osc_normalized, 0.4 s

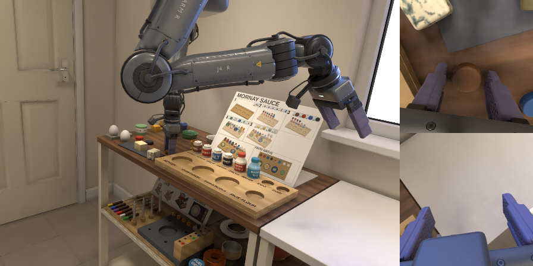R 373 -263 294, 61 -4 -79, 5 -99 9, 94. L 27 329 16, 0 0 -100, -16 99 0, 51. Base. Camera -137 -888 453, 22 94 -27, 98 -20 9

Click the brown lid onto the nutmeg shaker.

[0.000, 0.000, 0.000, 0.000, 0.000, 0.000, -1.00, 0.001, 0.001, -0.007, 0.000, 0.000, 0.000, 0.48, 0.000, 0.000, 0.000]
